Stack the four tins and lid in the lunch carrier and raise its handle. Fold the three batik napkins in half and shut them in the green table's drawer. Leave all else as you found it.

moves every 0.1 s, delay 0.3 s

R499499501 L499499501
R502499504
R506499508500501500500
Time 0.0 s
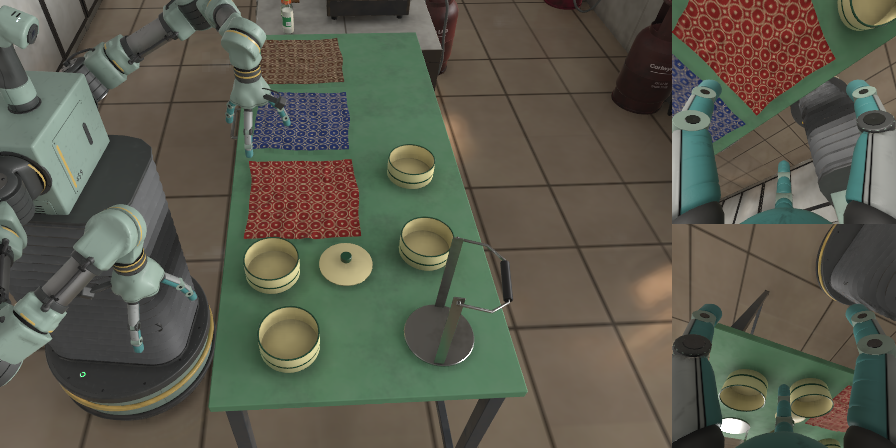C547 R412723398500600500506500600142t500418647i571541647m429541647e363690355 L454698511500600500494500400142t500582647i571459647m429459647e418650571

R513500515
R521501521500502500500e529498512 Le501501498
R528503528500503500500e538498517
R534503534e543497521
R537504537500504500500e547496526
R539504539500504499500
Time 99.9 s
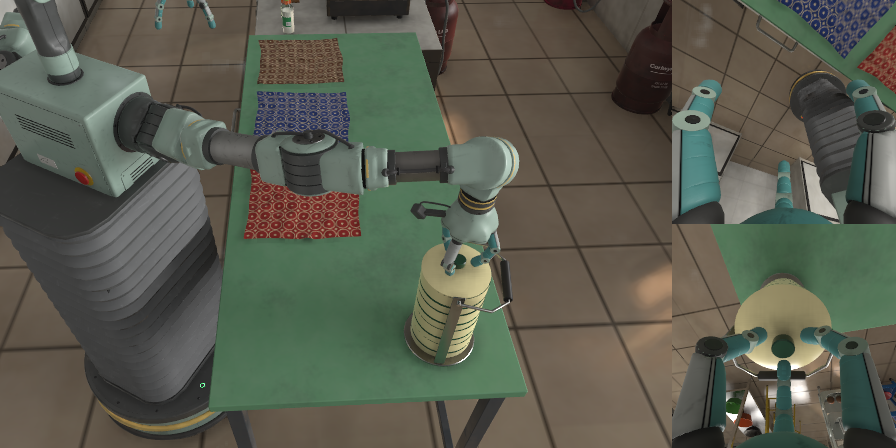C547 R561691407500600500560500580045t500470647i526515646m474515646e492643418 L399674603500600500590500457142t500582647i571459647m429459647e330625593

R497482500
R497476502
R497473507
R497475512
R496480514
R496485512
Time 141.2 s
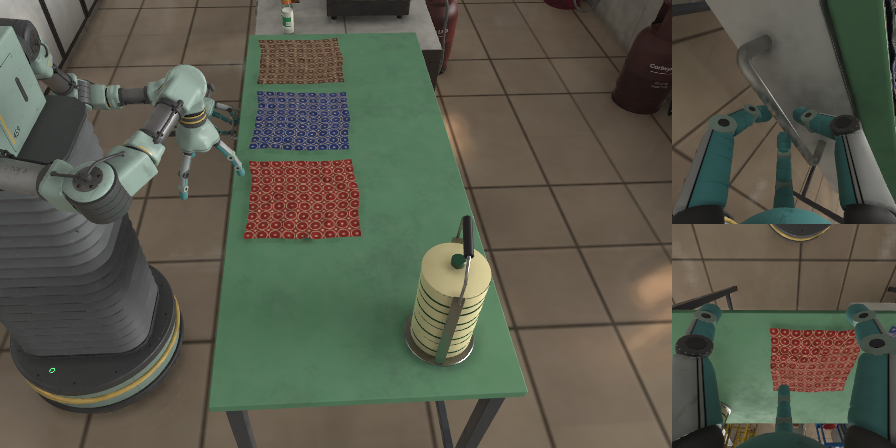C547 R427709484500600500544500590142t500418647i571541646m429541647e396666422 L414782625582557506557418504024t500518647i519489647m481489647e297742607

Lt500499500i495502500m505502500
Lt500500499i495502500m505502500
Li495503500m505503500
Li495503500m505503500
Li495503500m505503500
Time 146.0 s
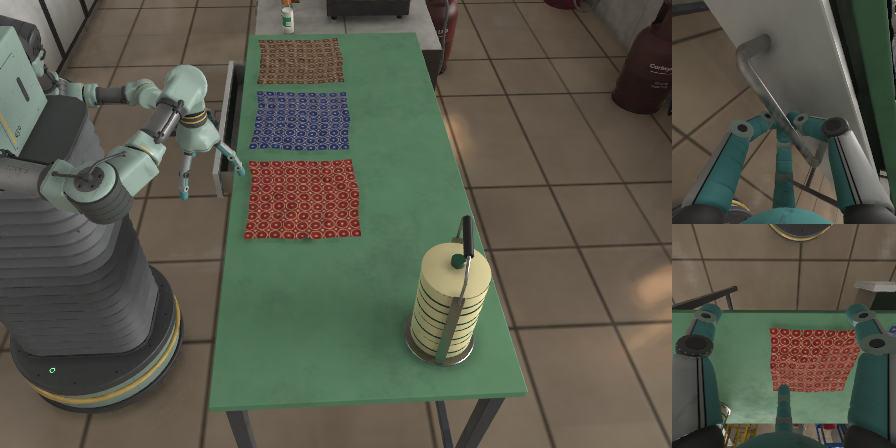C547 R427709484500600500544500590142t500418647i571541646m429541647e396666422 L393782623582557505557418503000t500511646i505497645m495497645e276739606

L466496497
L466496497
L466497497
L465497497
L465497497
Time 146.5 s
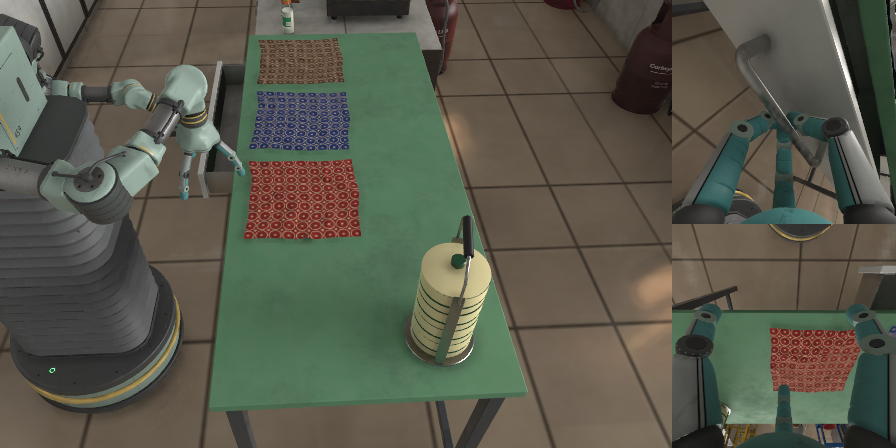C547 R427709484500600500544500590142t500418647i571541646m429541647e396666422 L383782623582557505557418503000t500511646i505497645m495497645e266736604

L465496497
L466496497
L470496497
L474497498
L480497498
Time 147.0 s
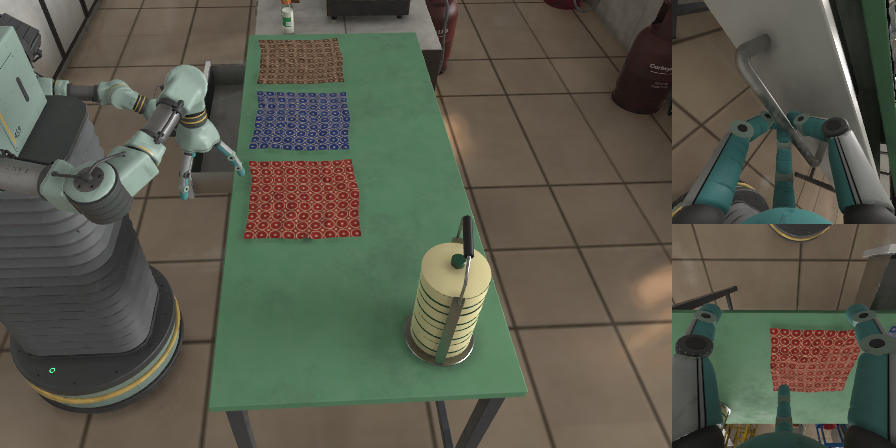C547 R427709484500600500544500590142t500418647i571541646m429541647e396666422 L372782622582557505557418503000t500511646i505497645m495497645e256731603

hold
hold
hold
hold
hold
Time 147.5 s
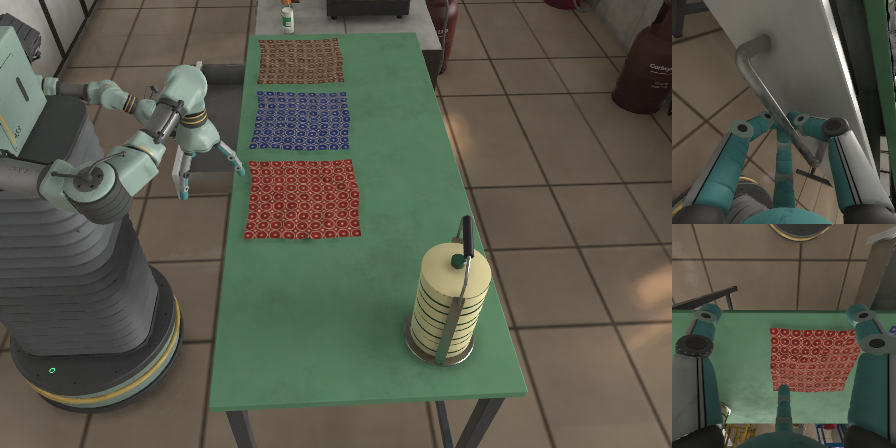C547 R427709484500600500544500590142t500418647i571541646m429541647e396666422 L366782622582557505557418503000t500511646i505497645m495497645e252728603

L491496498
L489496498
L487497498
L486497498
L485497498
L485497498
L485497498
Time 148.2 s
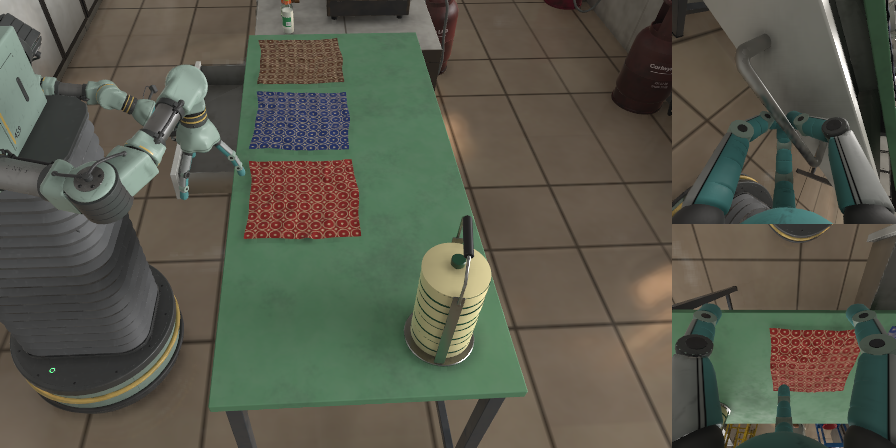C547 R427709484500600500544500590142t500418647i571541646m429541647e396666422 L365782622582557505557418503000t500511646i505497645m495497645e251727602

L485497498
L485497498
L485497498
L485497498
L485497498
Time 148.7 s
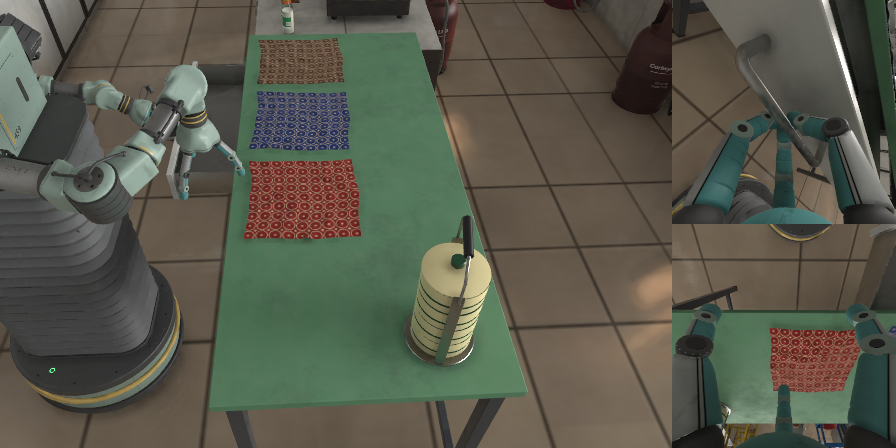C547 R427709484500600500544500590142t500418647i571541646m429541647e396666422 L361782621582557505557418503000t500511646i505497645m495497645e248725602

L485497498
L485497497
L485497497
L485497497
L485497497
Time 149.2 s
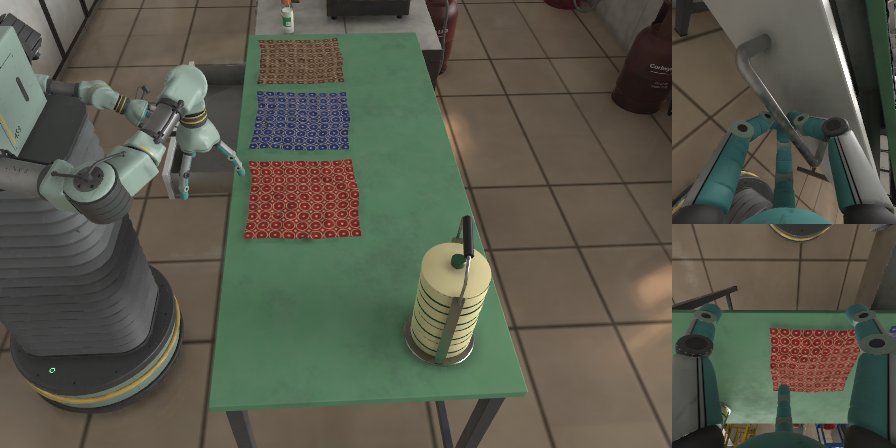C547 R427709484500600500544500590142t500418647i571541646m429541647e396666422 L359782621582557505557418503000t500511646i505497645m495497645e246723602

L485497497
L485497497
L485497497
L485497497
L485497497
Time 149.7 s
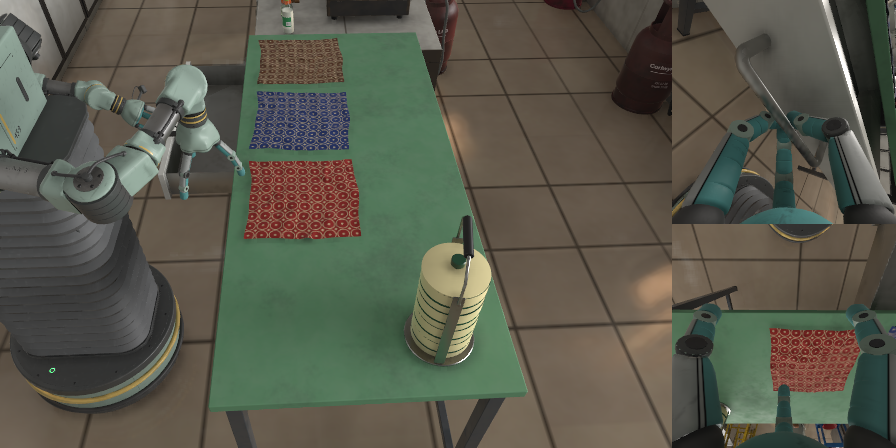C547 R427709484500600500544500590142t500418647i571541646m429541647e396666422 L355782621582557505557418503000t500511646i505497645m495497645e244721602

L486497497
L486497497
L486497497
hold
hold
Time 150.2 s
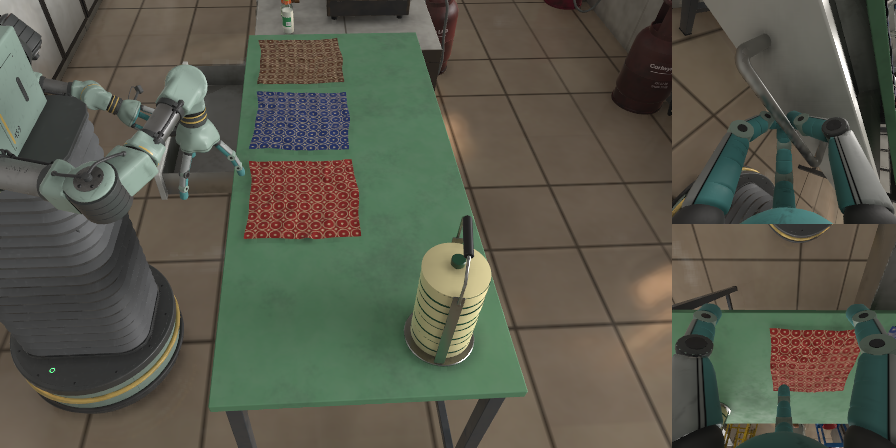C547 R427709484500600500544500590142t500418647i571541646m429541647e396666422 L353782621582557505557418503000t500511646i505497645m495497645e242719602

hold
hold
L499498499
hold
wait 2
L499499499
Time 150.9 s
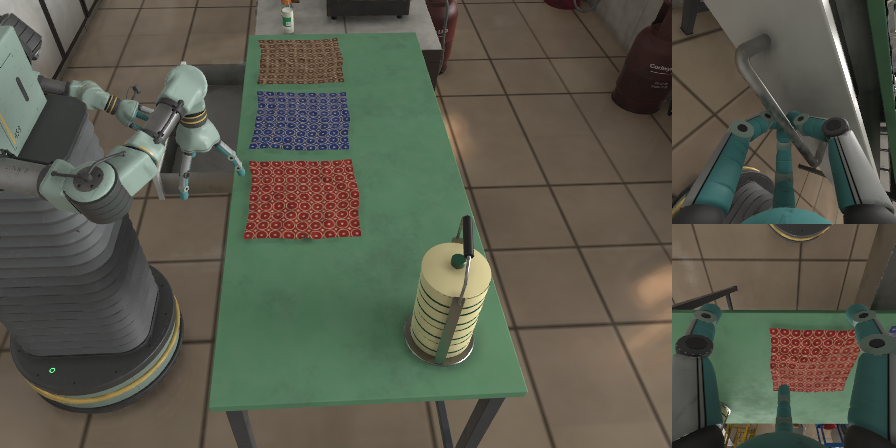C547 R427709484500600500544500590142t500418647i571541646m429541647e396666422 L352782621582557505557418503000t500511646i505497645m495498645e241718602

hold
hold
L498498499i472516473m528516473
Li473516474m527516474
L499498499t500477484i474516474m526516474
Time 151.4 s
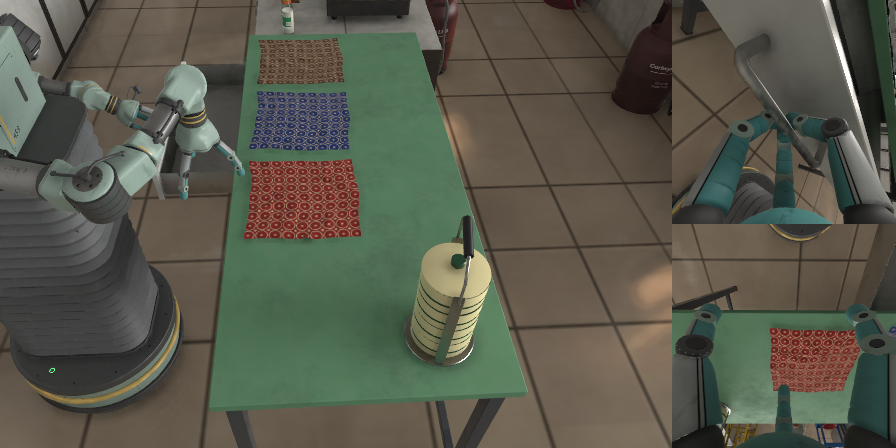C547 R427709484500600500544500590142t500418647i571541646m429541647e396666422 L352783621582557505557418503000t500510645i505498644m495498644e242719602

hold
Li475515474m525515474
Lt500478485i476515475m524515475
Li477515475m523515475
Lt500485489i483512482m517512482
Lt500503497i503501496m497500496
Lt500520502i524489504m476489504
Lt500524503i529486505m471486505
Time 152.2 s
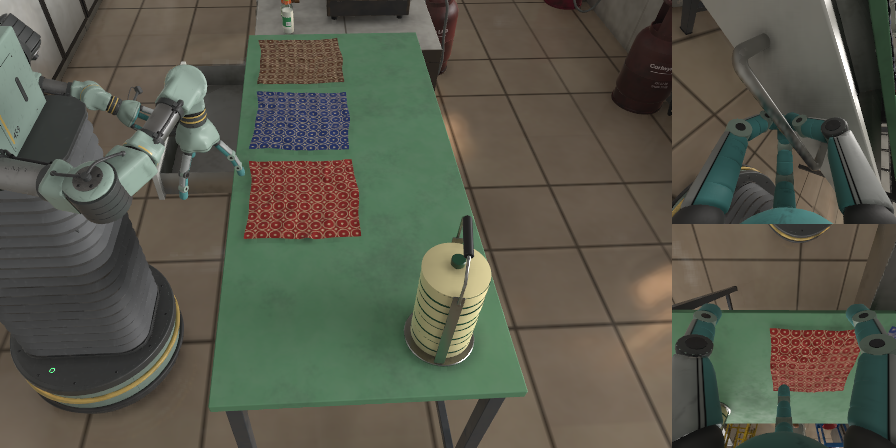C547 R427709484500600500544500590142t500418647i571541646m429541647e396666422 L353783621582557505557418503000t500509644i505498642m495498642e242719602

Lt500521503i526486505m474486505
Lt500508502i511493502m489493502
Lt500501500i501498500m499498500
Lt500498500i497500500m503500500
hold
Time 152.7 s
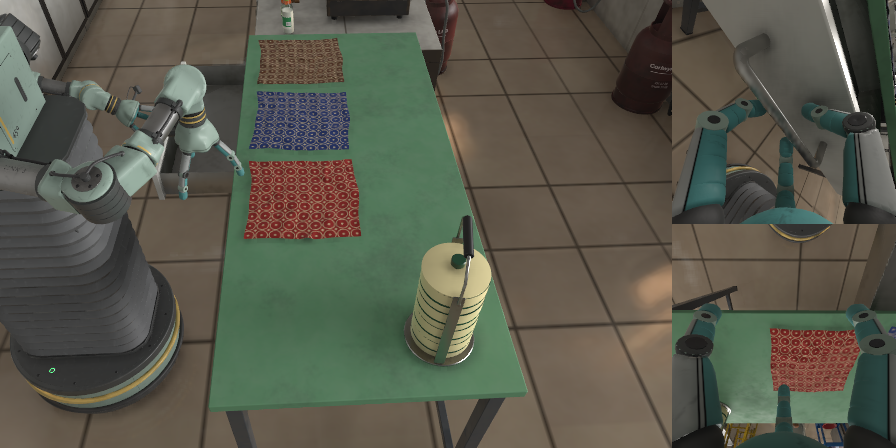C547 R427708483500600500544500590142t500418647i571541646m429541647e396666422 L352782621582557505557418503055t500533646i533484647m467484647e242719602

Li497500500m503500500
hold
Li498500500
Lm501500500
Lm501500500
Li499500500
hold
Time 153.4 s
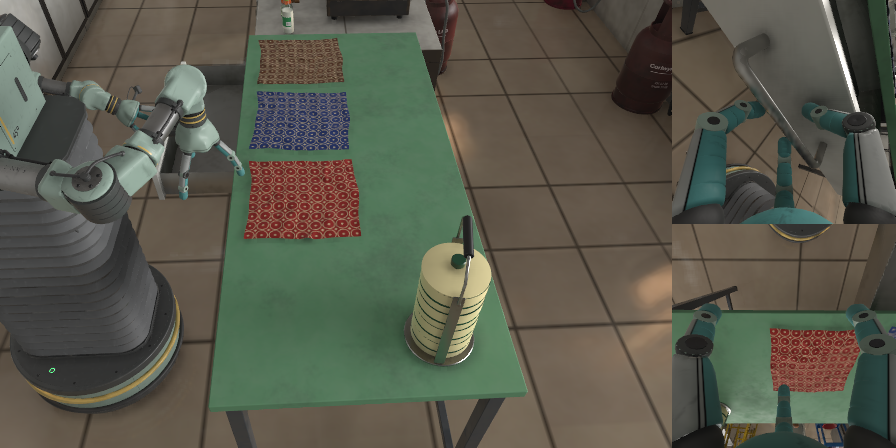C547 R427709484500600500544500590142t500418647i571541646m429541647e396666422 L352782621582557505557418503047t500532646i527484647m472484647e242719602

Li499500500m501500500
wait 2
R500500499t500506499i494497500m505497500 L490494498
R501501499t500512499i489494500m511494500 L480488497
R503503499t500511500i489494500m510494500 L471480497
R504505499t500510500i490494500m510495500 L469473497
R505507499t500507500i490494500m510494500 L476462500500500503500
R507509499t500506500i489494500m510494500 L486451502500500507500
R507509499t500505500i490494500m510494500 L497443505499499509500e489493491
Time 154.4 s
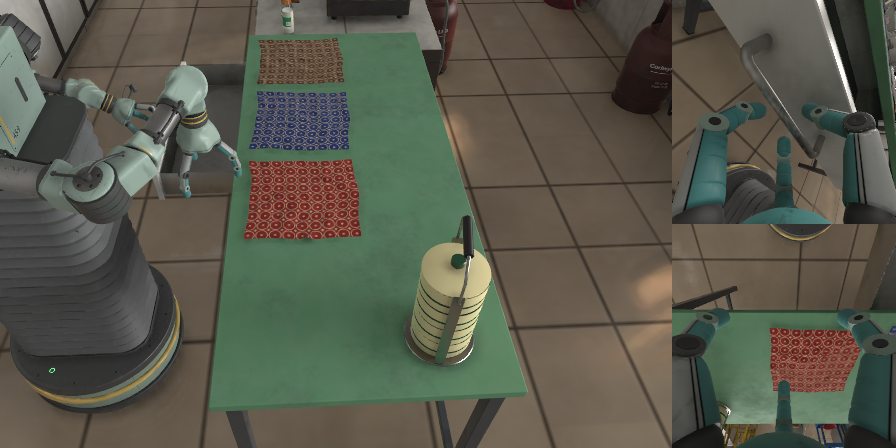C547 R428710484500600500544500590121t500430647i559534647m441534647e396666423 L345778620582558505557418503047t500532646i527484647m473484646e236711602

R508510499t500507500i490494500m510494500 L503440505499499511500e498503495
R507509500t500508500i489494500m510494500 L512442503499499512500e512514505
R508509500t500509500i490494500m510494500 L521445500499500513500e527520520
R508508500t500509500i490494500m510494500 L532454496499500514500e546518541
R508509500t500509500i490494500m510494500 L542463492499500514500
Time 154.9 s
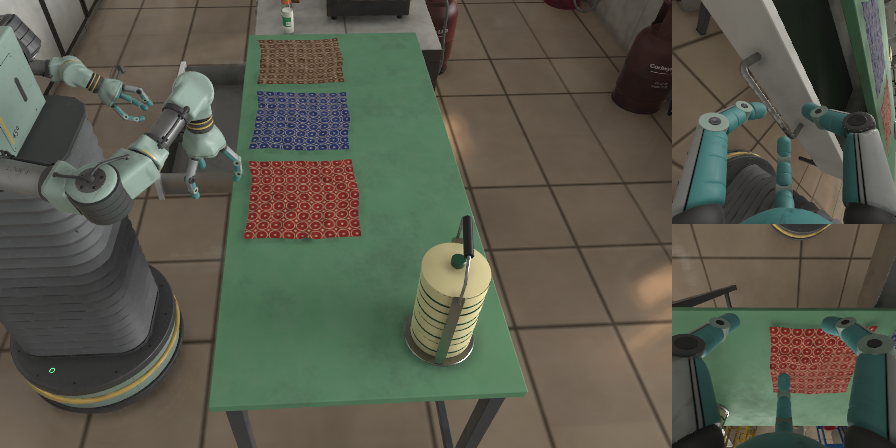C547 R431713484500600500544500590094t500440647i545526647m454526647e396669424 L343759621575565505565424504047t500532646i527484647m473484646e232707600

R508510500t500508500i490494500m511494500 L549471488499500515500
R507510500t500511500i495498500m505497500 L553475486499500515500
R507509499t500512500i495498500m505497500 L554477485499500514500
R507508499t500512500m503498500 L554477485499500514500
R507508498t500502499i496497499m505497499 L549479485500500513500
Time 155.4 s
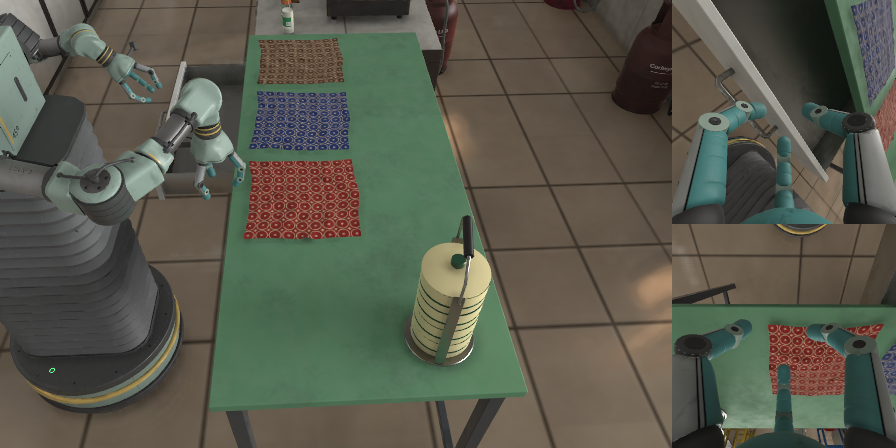C547 R434717484500600500544500590062t500454647i530517647m469518647e397671426 L357744619562579504579438505047t500532646i527484647m473484646e255709623

R506507499t500506498i490494497m511494497 L545481485500500512500
R505506499t500502499i498499499m502499499 L537485487500500510500
R503504499t500509499i493496498m507496498 L527489489500500508500
R501502499t500502501i505503501m495503501 L517492493500500505500
R500501499 L510495495500499504500e527473505
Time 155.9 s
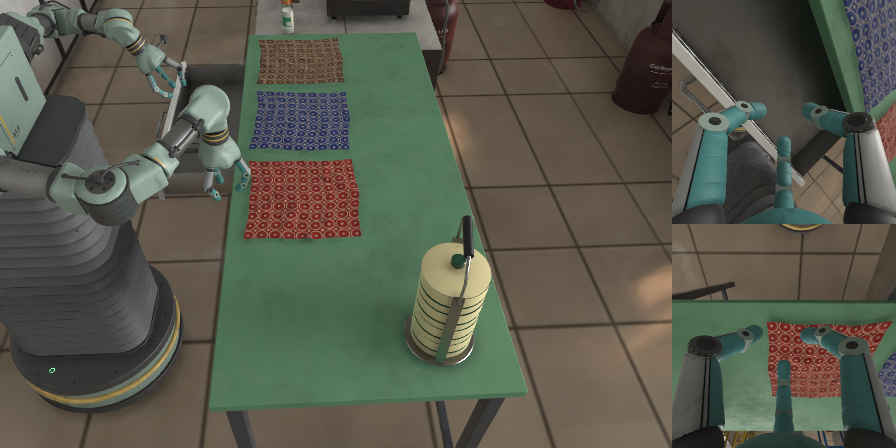C547 R437721484500600500544500590041t500466646i522513645m478513645e397673427 L378736613546589503589454506047t500532646i527484647m473484646e291690644

R500501499i506503502 L508496495499499503500e520493501
L508496495499500503500e519509498
R501501499 L509496495500500503500
R501501499 L509496494500501503500
R501501499 L509496493500500503500
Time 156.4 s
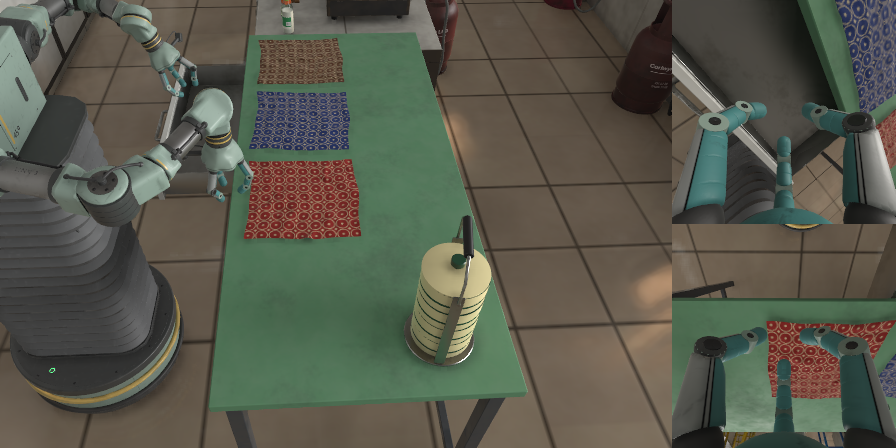C547 R438723484500600500544500590045t500469646i526515646m474515646e397674428 L385734611539592503592461507047t500532646i527484647m473484646e303678647

R501501499 L509496492500500503500
R502502499 L516496487500500503500
R503504499 L525495479500500504500
R505507499 L535495469500500506500
R507509499 L539496461500501507500e571519475
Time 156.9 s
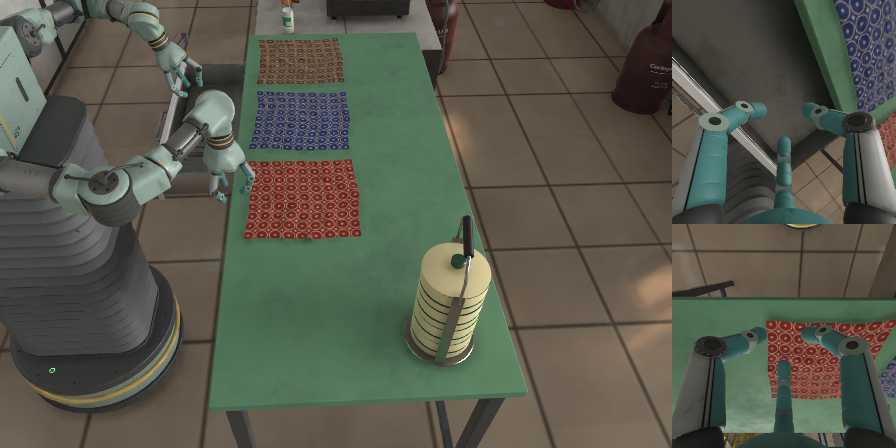C547 R439724484500600500544500590046t500469646i527515647m474515646e397674428 L390733608534594503594465507047t500532646i527484647m473484646e311687644

R508509499 L540498455500501507500e571509473
R507509500 L538499453500500506500
R506509500 L536501452500500506500
R506509500 L535502452499500506500
R507509499 L535503452499500506500
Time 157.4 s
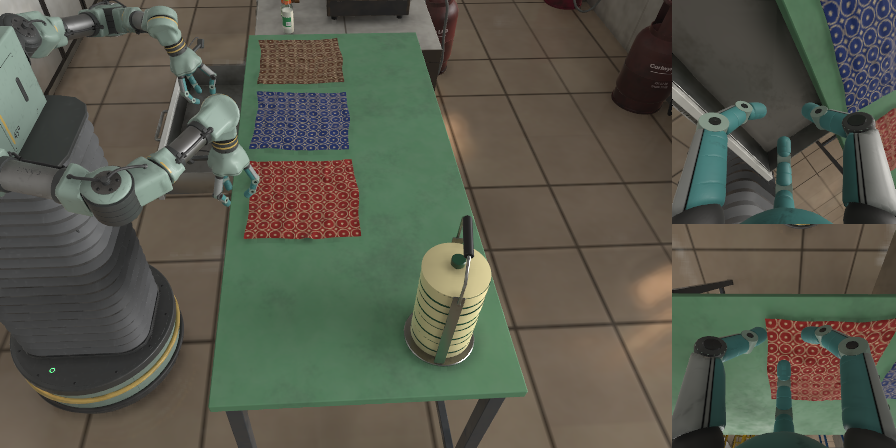C547 R443727484500600500544500590046t500469646i527515647m474515646e397676430 L405733594526597502596474506047t500532646i527484647m473484646e337695635

R508509499 L535503452500500506500
R508509499 L535503451500500506500
R507509500 L535503451500500506500
R507509500 L535503451499500506500e547489453
R506509500 L535503451499500506500e545479454
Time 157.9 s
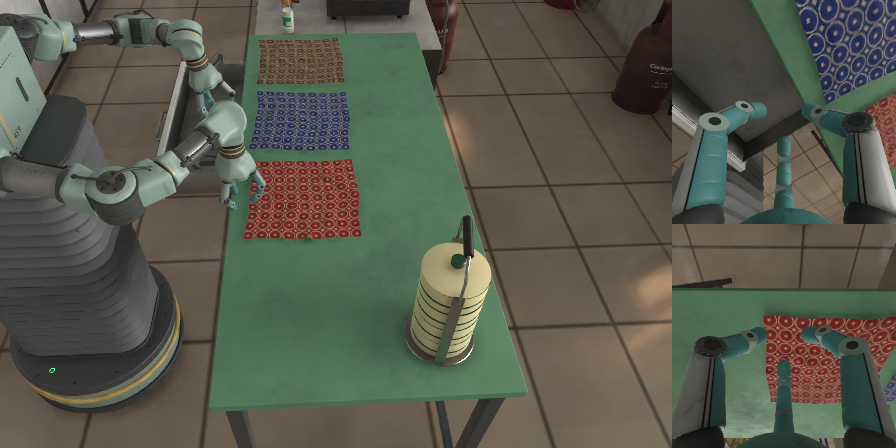C547 R445731485500600500544500590046t500469646i527515647m474515646e398678433 L418735577518598501598482507047t500532646i527484647m473484646e359695620

R506509499 L535503451500500506500e543474452
R506509500 L535503452500500506500e541470449
R507508500 L533502454500500506500e537475445
R507507500 L531502458499500505500e532480445
R505506499 L526501464499500504500e524490449
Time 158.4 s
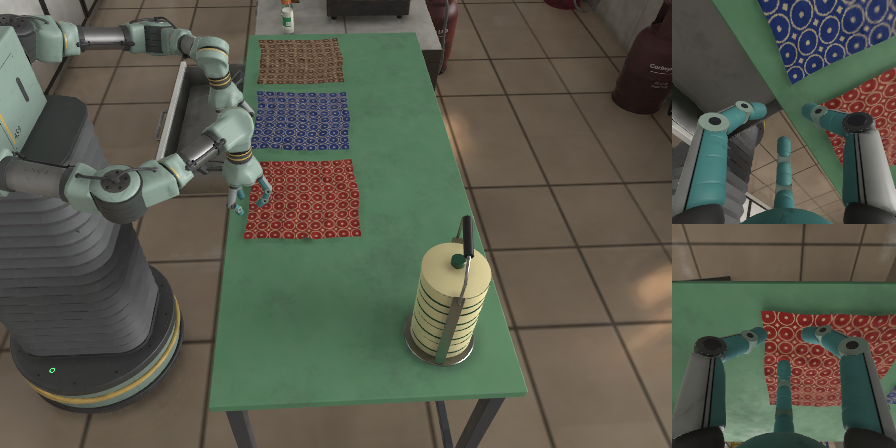C547 R449735485500600500544500590046t500469646i527515647m474515646e398680436 L432737558508600501599492507047t500532646i527484647m473484646e377688602

R503505500 L520501472499500503500
R502503500 L513500480500500502500
hold
L502499495
hold
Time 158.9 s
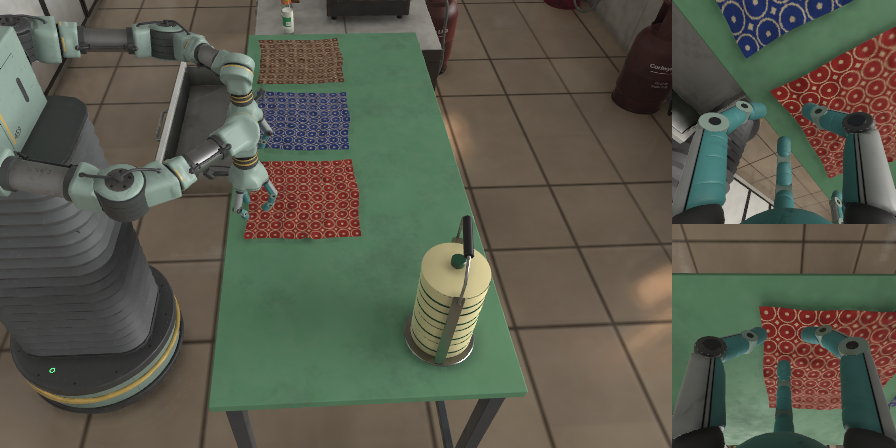C547 R452739485500600500544500590046t500469646i527515647m474515646e398681438 L444738542501600500600499507047t500532646i527484647m473484646e387683584

hold
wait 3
L498499501
hold
hold
hold
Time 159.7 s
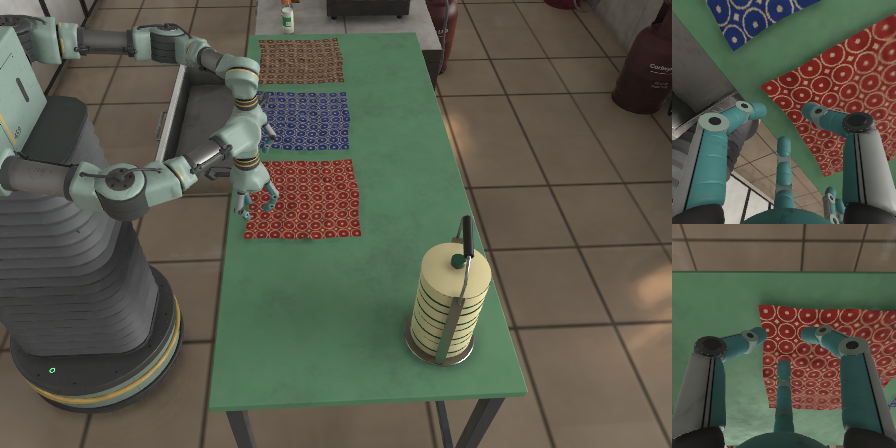C547 R452739485500600500544500590046t500469646i527515647m474515646e398681439 L445738540500600500600500507047t500532646i527484647m473484646e387682582

hold
R498501500 L499502500
R498504500 L500505500
R499509500 L502509500
R499512500 L503513500
R499516501 L504516501
R499517501 L505518501
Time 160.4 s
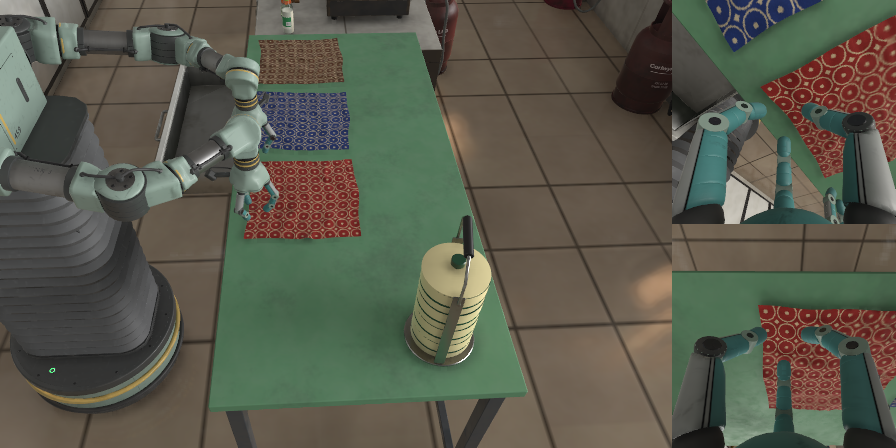C547 R452740485500600500544500590046t500469646i527515647m474515646e398682439 L445739541500600500600500507047t500532646i527484647m473484646e387683582

R499518501 L505519501500500500500e502505488
R499518500 L504519500
R499518500 L502519500
R499516500 L501517500
R498513500 L500514500
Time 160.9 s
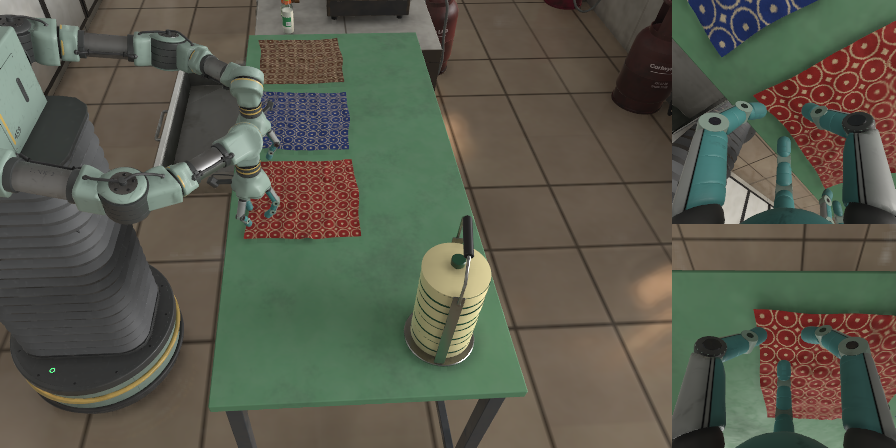C547 R452747485500600500544500590046t500469646i527515647m474515646e397686440 L448747541500600500600500507047t500532646i527484647m473484646e388686579

R498510500 L499511500
hold
hold
hold
hold
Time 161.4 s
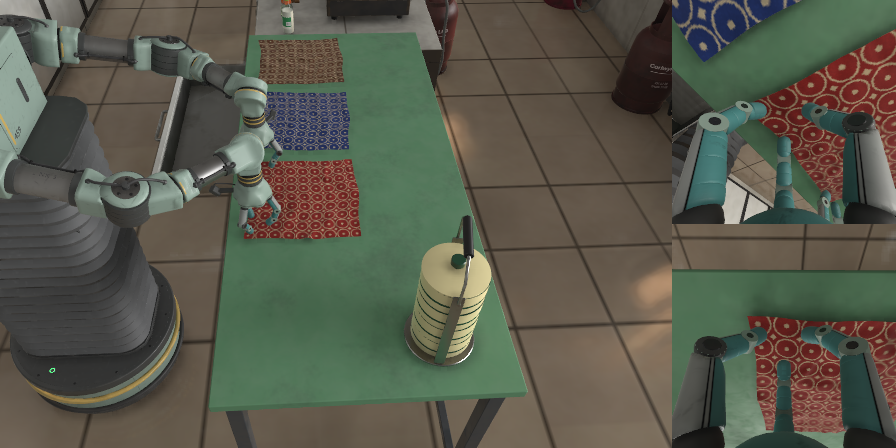C547 R452753485500600500544500590046t500469646i527515647m474515646e396689441 L448753541500600500600500507047t500532646i527484647m473484646e387689577

R499499500 L498499500
R499501500 L498501500
R499502500 L498502500
R498503500 L498503500
R498503499 L499503500
R498503499 L499503500
R498502499 L499503500
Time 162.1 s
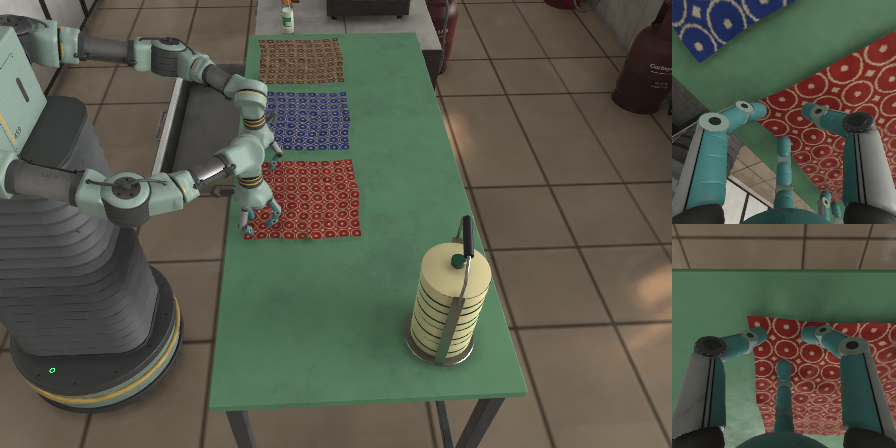C547 R452754485500600500544500590046t500469646i527515647m474515646e396690442 L448755541500600500600500507047t500532646i527484647m473484646e387690577

R498503499 L498503500
hold
Lm500501500
L499503500i499500500
hold
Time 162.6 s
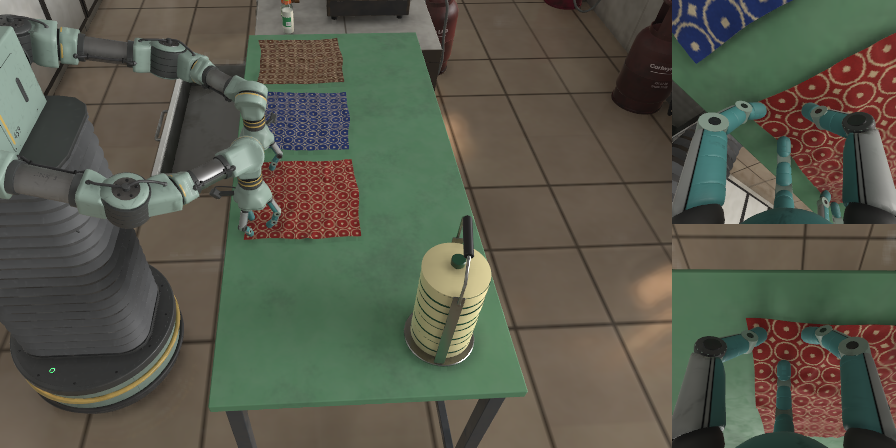C547 R452755485500600500544499590046t500469646i527516646m474515646e396690442 L448755541500600500600500507047t500532646i528485646m473484646e387690576

Lm500500501
Rt500499501 Li498500501
Rt500503500i497498500m503499500 Lt500496499i494503499m505503499
R498502500t500504500i496497500m503498500 Lt500486495i482510493m517510493
R498502501t500505500 L499502499t500477491i471516485m529517485
Ri496497500m503498501 Lt500499501i498501501m498499501
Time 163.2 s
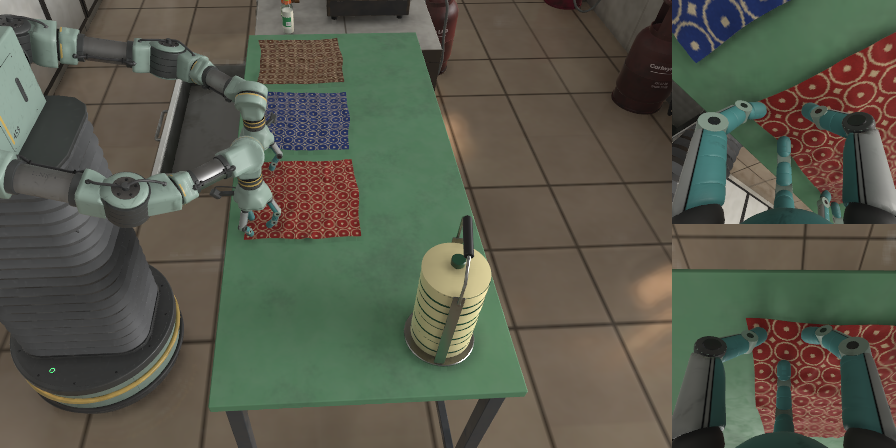C547 R452755485500600500544500590046t500470646i527516646m474515646e396690442 L448755541500600500600500507047t500531646i528484646m473484646e387690576

R499502502t500501500i500499500m503498501 L499499499t500505505i506497506
R498502502m504498501 L499498498t500506506i509495508
R498501502m505497500 Li501499503
R498501502m506498500 L499501498t500498502i499500502
R497502502m507498499 L498502498t500496501i498501501
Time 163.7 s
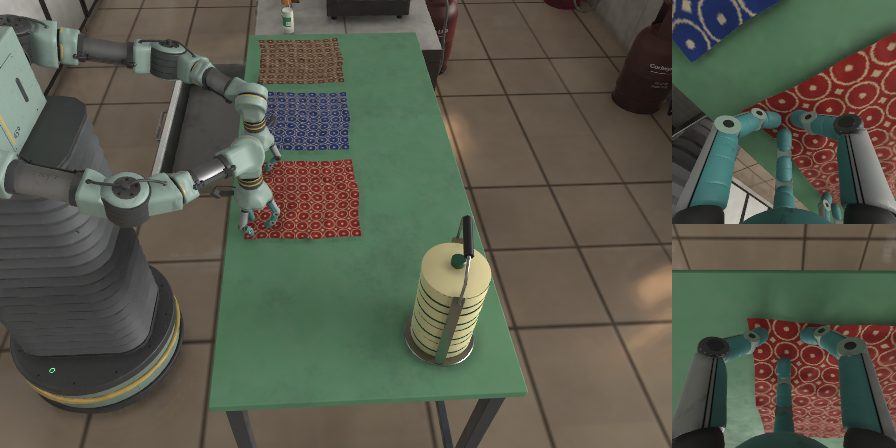C547 R452755486500600500544500590041t500471647i526514647m477512647e396690443 L448756541500600500600500507024t500520645i515491644m481489644e387690576

R497502503t500511496i487493495m515494493 L498503497t500496501i497502501m497498501
Rt500521491i474486487m526487484 L498503497t500495500i496503500
Rt500528486i466481478m531483476 Lt500494500i500501500
R499500502i475486483m522487483 L498502497t500494499
Rt500512494i483491489m516492490 L498502496t500494499
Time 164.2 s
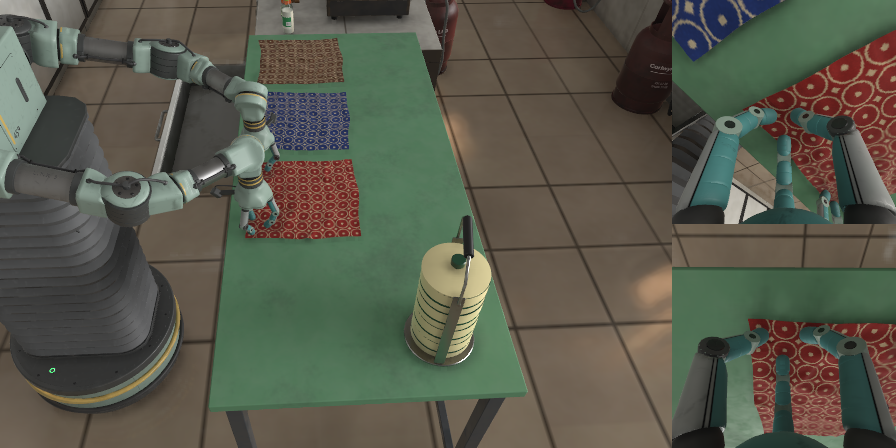C547 R452755486500600500544500590025t500477645i520511645m487507644e396691443 L449755540501600501600499507027t500517647i515491647m475485646e387690575

R499500502i483492490 Lt500494499
R498501501t500514493i482492489m518491488 L498502496t500495500
R498502502t500518491i479490486m521490486 L498502496499500500500t500496500
Rt500519491i477489485m522489485 Lt500496500i498500499
R498501502t500520490i476489484m523488484 L498501496t500495500
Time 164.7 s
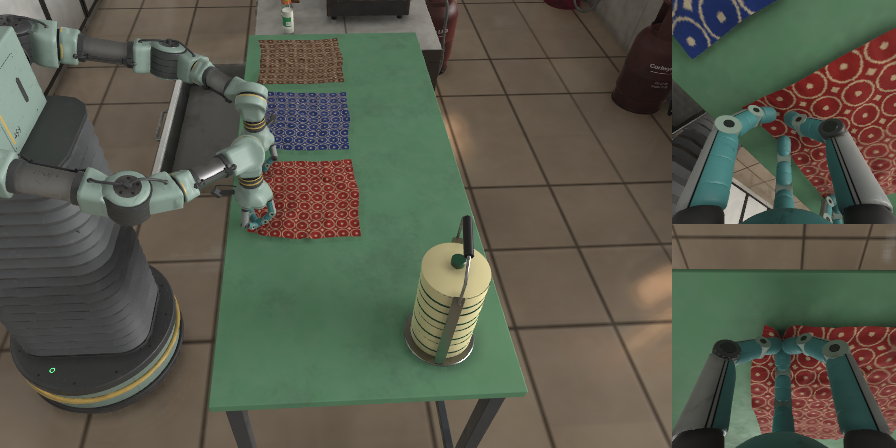C547 R452756487500600500544500590000t500490641i507502639m497500638e396691444 L449755540500600501600500507022t500508646i518491647m474485646e388690575

Rt500521488i475488482m524488482 Lt500496500
Rt500521487i475488480m525487480 Lt500492495i486506494m512507496
Rt500522486i474488479 Lt500483488i474514485m525515488
R499499500t500496503i502504504m496503505 L499499500t500477482i468518476m533520479
Rt500495503i501503504m498502505 Lm524514484
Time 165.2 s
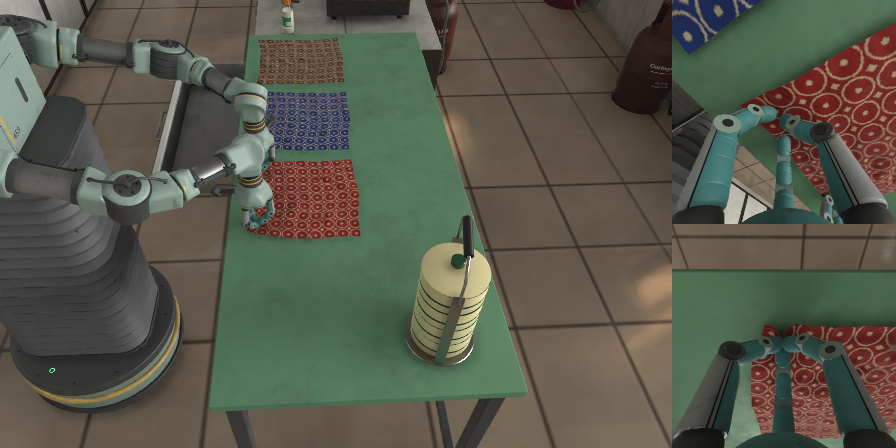C547 R452756488500600500544500590000t500491644i507502643m498500642e396691445 L449755539500600500600500507014t500500646i515492645m476485646e388690574

Ri499501503 Lt500482486m518510487
Ri496499501m502499501 Lt500483487m518510488
Ri495499500m504498500 Lt500485488
Ri495498500
Ri494498499 Lt500486488i474514480m516509489
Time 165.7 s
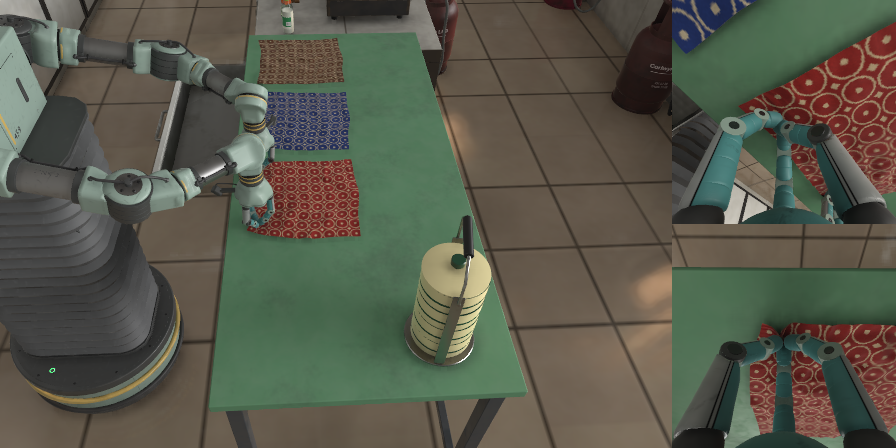C547 R453755488500600500544500590001t500488646i509503647m495502647e396690445 L449756539500600500600500507003t500494641i510495643m490494640e388690575

Rt500506497i491496495m508496495 Lt500492492i481510487m509505494
Rt500517491i479489484m521489484 Lt500511505i502498504m493496507
Rt500525485i469484472m532483471 Li503498504
Rt500524484i466483469m534483468 Lt500508504i501498503m495495505
Lt500500501i498499501m501499501
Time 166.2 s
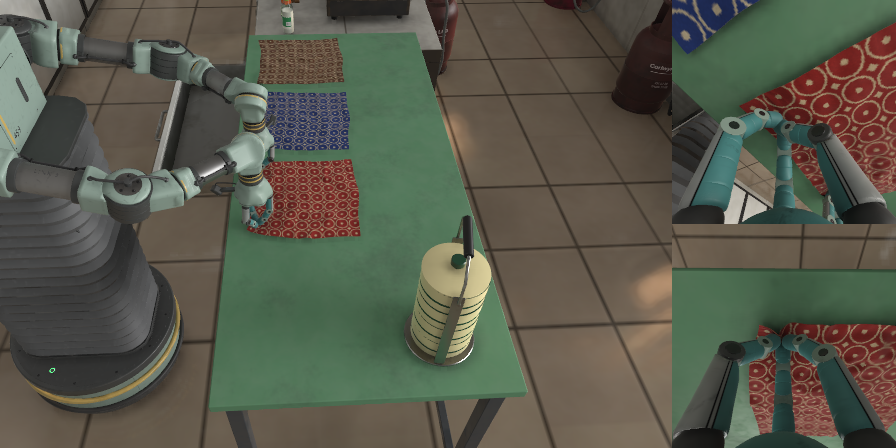C547 R452755489500600501544499590000t500490645i507501647m496500647e396690445 L449756539500600500600500507002t500497642i511495644m488495642e388690575

Ri467484470 Li497500500m503501500
Lt500497500i496501500
Rt500520487i469486474m530483472 Lt500509500i503497500m501501500
R498501498t500515491i474489481m525486479 L498499499t500518500i511492499m493496500
R498500498t500512494i478491485m522488484 L498497499t500527500i521486498m485492500
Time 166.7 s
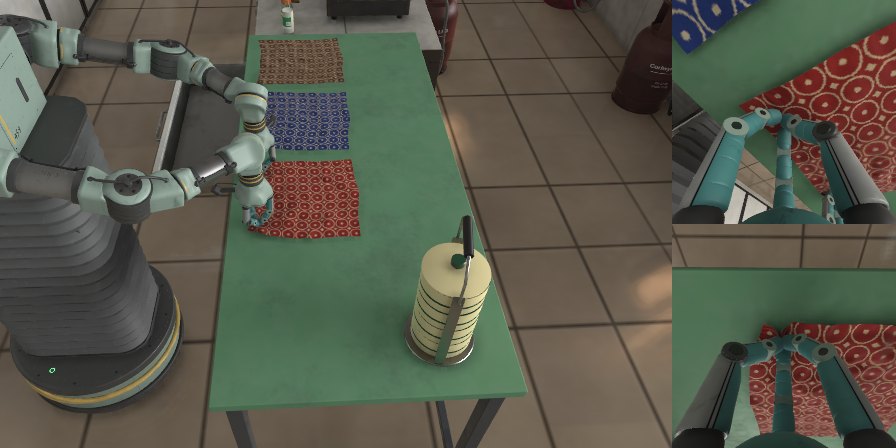C547 R452755488500600500544499590000t500492644i507500646m497501647e396690445 L449755539500600500600500507004t500503646i511495647m486492646e388690575

R498499498t500510495i481492488m519490487 L499494499t500525500i530481498m477486500
R498497498t500508496i483493490m516491489 L499492500t500528500i524486499m472484499
R498496498t500507496i485494491m515492490 L499491500t500518500i513493501m483490500
R498495498t500507497i486495492m514493491 L499490500i503499501m493496500
R498494499t500506497i487495492m513494492 L500490499m501500500
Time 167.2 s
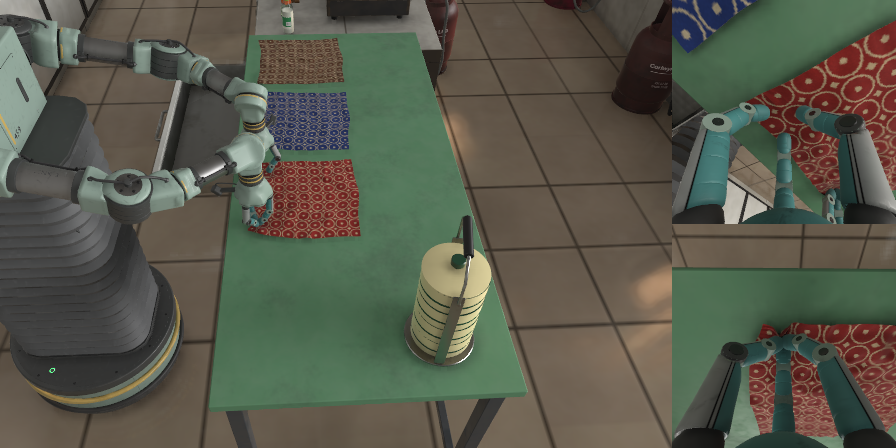C547 R452755488500600500544500590000t500491645i507501647m496501647e396690444 L449754539500600500600500507063t500536647i537478645m466480646e388689575

R498494499i487496493 L502491499m502501500
R498494500t500506497i488496493m512494492 L503494498
R499494500 L504496498
R499494500t500505498i488496494m512494493 L505497497
R499494500 L505497498
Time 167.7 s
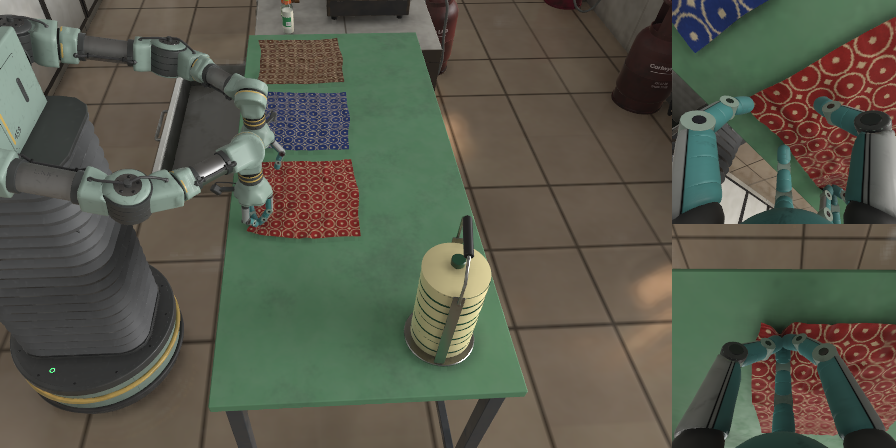C547 R452753488500600500544500590000t500490646i507501647m496501648e397689444 L450751539500600500600500507077t500546647i540477646m460477646e388687574

Rm512495493 L505497498
R498496499t500502499i493498496m506498496
R498497499499500500500m505498496 L501498499
Rt500501499m505498496
R498498500i494498497
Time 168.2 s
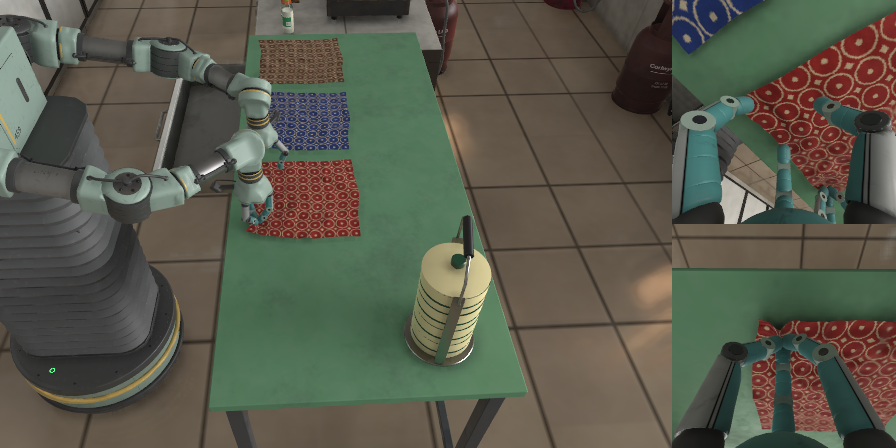C547 R452752488500600500544500590000t500490646i507501647m496501648e397688444 L452751538500600500600500507076t500546647i540477646m460477646e389686571

Rm505498497
hold
hold
Rt500498500i499501498m500500498 L498498500501500500500
R499498500t500483502i514510501m484510501 L498499500
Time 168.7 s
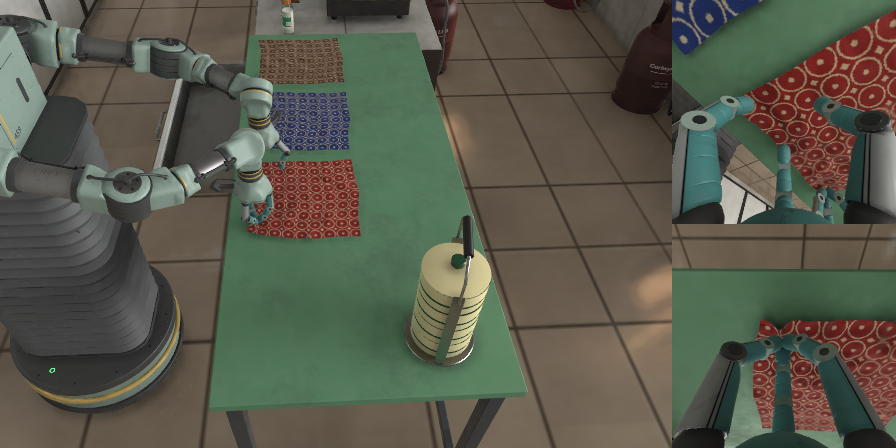C547 R452752488500600499544501590000t500490646i507502647m495502647e397688444 L453751538500600500600500507076t500546647i540477646m460477646e389686570

R499498501t500471502i526516501m471517501
R500498502t500470500i532519500m467520500 L499500501
R500498502t500479499 L498500501
R500498502t500490499 L498501501
R500498502
R500498502i501501500m499501500 L498501500
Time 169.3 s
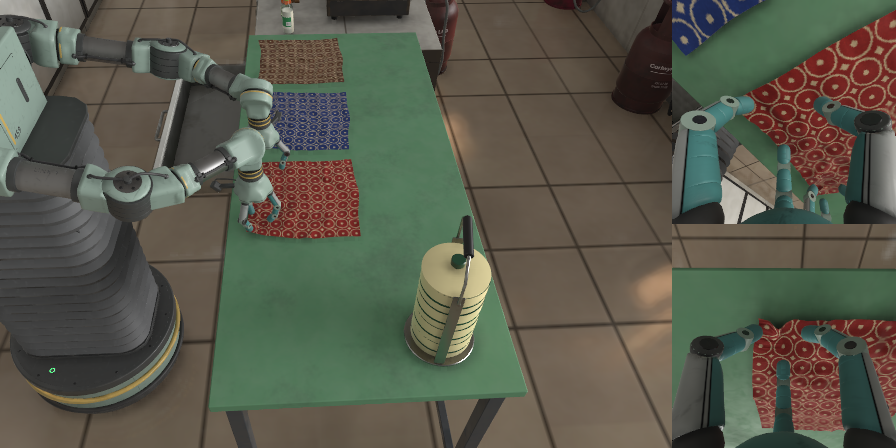C547 R453752488500600499544501590067t500457647i536520647m464520647e397688445 L453751538500600501600500507076t500546647i540477646m460477646e389686570

R501498502
R501498502 L498501500
R501498502
R500498503 L498501500
R500497502501501500500
